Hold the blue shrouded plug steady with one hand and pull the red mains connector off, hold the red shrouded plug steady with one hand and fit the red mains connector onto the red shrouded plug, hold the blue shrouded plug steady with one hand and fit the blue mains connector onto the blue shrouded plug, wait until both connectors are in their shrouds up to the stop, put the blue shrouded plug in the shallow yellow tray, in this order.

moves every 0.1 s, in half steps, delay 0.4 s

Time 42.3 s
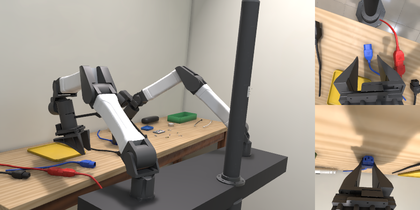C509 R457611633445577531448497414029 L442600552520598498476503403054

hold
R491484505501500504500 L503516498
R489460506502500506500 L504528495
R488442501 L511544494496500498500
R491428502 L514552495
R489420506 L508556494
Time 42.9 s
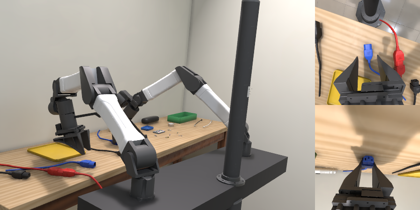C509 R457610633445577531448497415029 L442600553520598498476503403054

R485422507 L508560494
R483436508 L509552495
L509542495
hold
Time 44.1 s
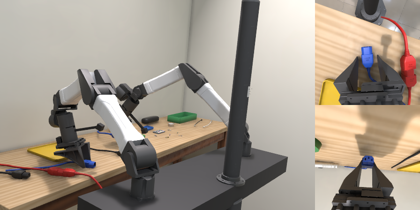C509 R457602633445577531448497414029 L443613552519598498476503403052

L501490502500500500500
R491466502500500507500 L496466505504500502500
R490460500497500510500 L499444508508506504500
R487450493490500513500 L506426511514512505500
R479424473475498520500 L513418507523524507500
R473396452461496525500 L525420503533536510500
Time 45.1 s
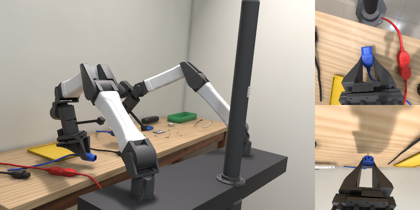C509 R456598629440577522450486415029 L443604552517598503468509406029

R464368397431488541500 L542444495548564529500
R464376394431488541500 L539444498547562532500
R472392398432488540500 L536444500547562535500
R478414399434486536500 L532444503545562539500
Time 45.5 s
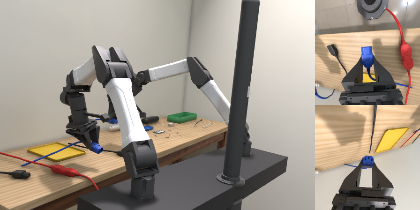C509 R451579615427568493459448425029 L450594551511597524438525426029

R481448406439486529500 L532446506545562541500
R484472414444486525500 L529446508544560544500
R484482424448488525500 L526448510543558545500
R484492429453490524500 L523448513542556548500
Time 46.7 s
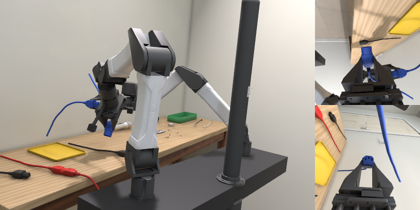C509 R438556576415491448506400507029 L462569553503563578407473525029

L498462524540538565500
L497468525537536565500
L494466525538534566500
L492466526538532569500
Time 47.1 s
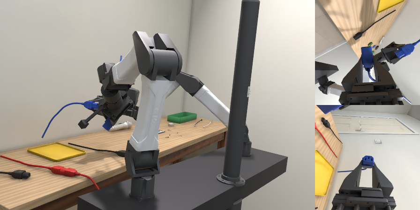C509 R438556573416485447508402515029 L462563556504546589431438536029

L494470525537530568500
L494474522536526566500
L496478518531522557500
L498482514525516546500
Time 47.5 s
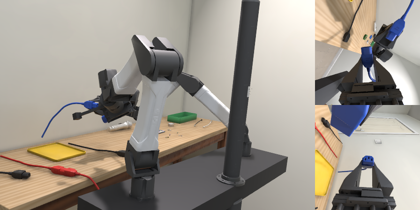C509 R438556573416485447508402515029 L462558560509529595468410530029

L499488508518510529500
L500494503509506515500
L500500500
hold
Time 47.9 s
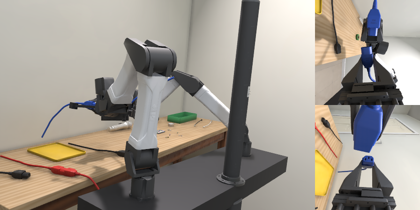C509 R438556573416485447508402515029 L460554564515516598503401515029

hold
hold
hold
R499498488496502501500 L490496497503494500500
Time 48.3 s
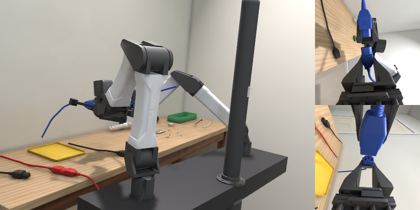C509 R438556573416485447508402515029 L460552565517511598516402508029

R498502481492502496500 L480494497502488499500
R499508478492502493500 L475494497500486497500
R501508482494502495500 L478494497502488499500
R500504487495502496500 L486494498502492499500
L492492499503494500500
hold
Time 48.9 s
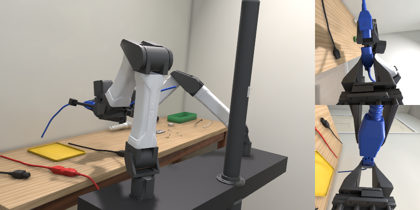C509 R437556572416485448508402517029 L459552565514511598515402509029

hold
hold
hold
R502494496498500501500
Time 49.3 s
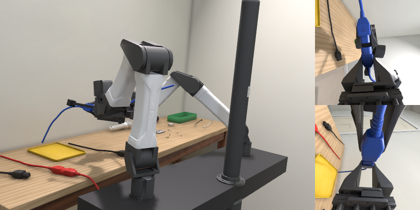C509 R437558570415486449504402519029 L457553565510511599513401510029

hold
R507490492498494501500 L497490500
R511488489498490501500 L497490500503498500500
R513488487498490501500
R510490487498492501500 L496490501504498499500
R507490490500494503500
R507488492500494503500 L496488501503498500500
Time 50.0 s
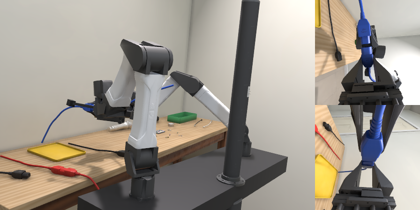C509 R437558569416486448504402520029 L457553565509511599513401510029

R513488485501490504500 L486488498503492500500
R519486475502486506500 L476486495504488502500
R526486465503480508500 L465482494505482504500
R531486458505478509500 L455478491506478505500
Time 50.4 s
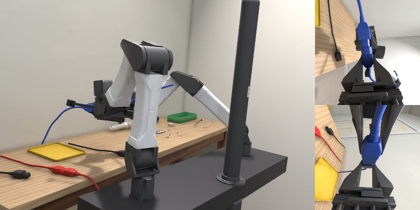C509 R439558568418487445502402520029 L456553565509511599512401510029

R531486458505478509500 L455476491508478507500
L455476491
hold
hold
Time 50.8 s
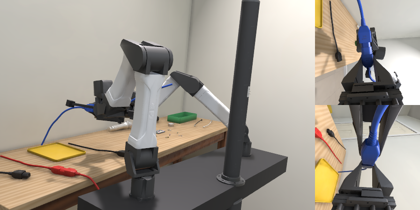C509 R440558567420487442502402520029 L455553564506512599512401511029

R559472429512468519500 L420478478506460505500
R590462400518456527500 L385476465505444506500
R622474373517436519500 L353446449513426520500
R647484349516416511500 L320418434519410531500
R666480335523402523500 L297424419518396527500
R681474323532392538500 L276436405516384518500
R701480312536380540500 L256428390517372519500
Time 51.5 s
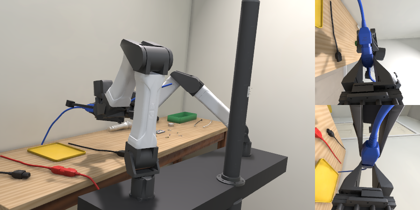C509 R440558566420486442503402520029 L455553564506512599511401511029

R718486302538370536500 L238416376521362524500
R720486303538368534500 L238412373521360527500
R710488308536372533500 L246414380521366527500
R676484329530390530500 L279424403518386524500
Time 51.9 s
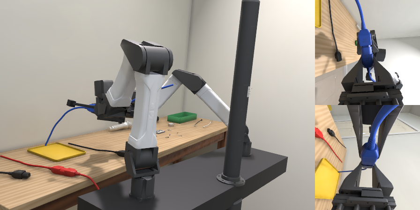C509 R443557565419486443503402521029 L454553564505512599512401512029

R637480354524412525500 L321436431515408519500
R595476391517438519500 L370450459512436516500
R553474431508466514500 L423464481510464510500
R514476482502494509500 L484478495506492505500
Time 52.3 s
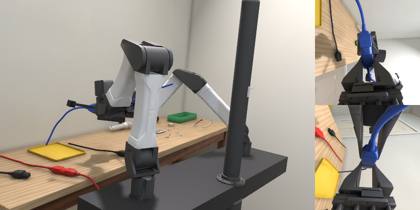C509 R444557565419486443503402520029 L453553564503512599512401512029

R482478526498516504500 L535492506503516500500
R480478536498520504500 L545496509502520499500
R485478529498516504500
R497476512499506506500 L514494502501506502500
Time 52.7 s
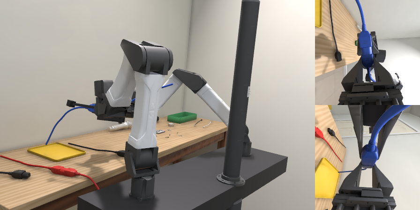C509 R443558566417487445503402520029 L455553564506512599512401511029

R508474494502496509500 L496490498502498503500
R510476490502494509500 L492490499502496503500
L493490498
hold
hold
R510474493502496509525
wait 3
R508480501499498506500
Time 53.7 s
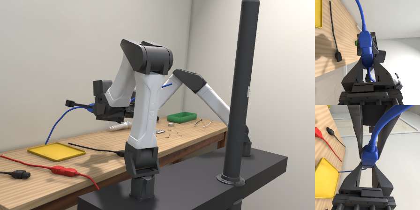C509 R442558566416487447503402520029 L455553564507511599512401510029

R513482513500500503500
R525488523 L494484505
R543494540 L489478516501498504500
R567496554 L473468534495494504500
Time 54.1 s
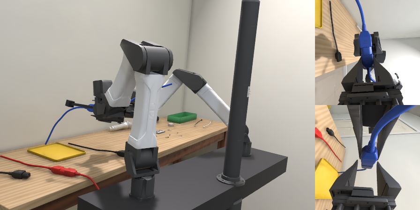C509 R442557566416487447503402520054 L455553564507511599511401510029

R592496558 L448458557488486501500
R609492550500500503500 L426460577479478499500
R614488536 L409474588468472497500
R595488522 L401496588456468496500
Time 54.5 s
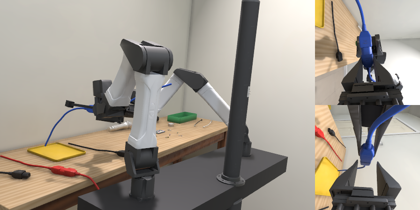C509 R446558570416487447503402520054 L455553565507513599511401513029

R569490510 L399514585448466497500
R539490505501500502500 L406534572443468501500
L414552559440470504500
R512490503 L423570541434472506500
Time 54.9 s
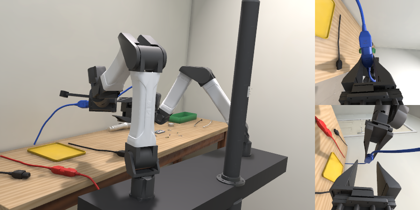C509 R463559579416487447503402520054 L442551577495530595504405530029

L431586525429472506500
L443602508426476509500
L457622493425482510500
L468634482429488509500
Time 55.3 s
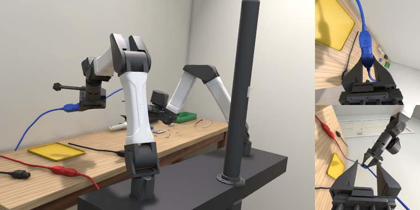C509 R469559579416487447503402520054 L428558587481557580494418557029

L480634475439494506500
L490614475454498503500
L495580484473498501500
L495544494487500503500
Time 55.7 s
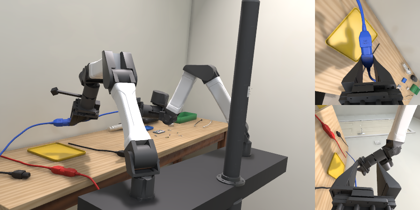C509 R470559579416487447502402520054 L417578589468586540485454587029

hold
L493494510
hold
hold
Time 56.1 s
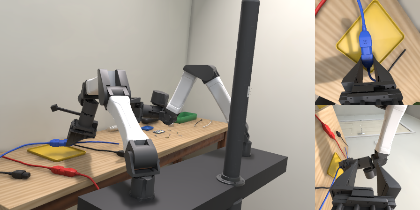C509 R470559579416487447502402520054 L416599584468593516483478596029

hold
hold
hold
hold
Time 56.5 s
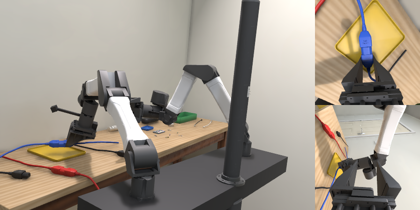C509 R470559579416487447502402520054 L416599584468593516483478596029

hold
L496510501498500504500
L495522496
L489534496498498504500
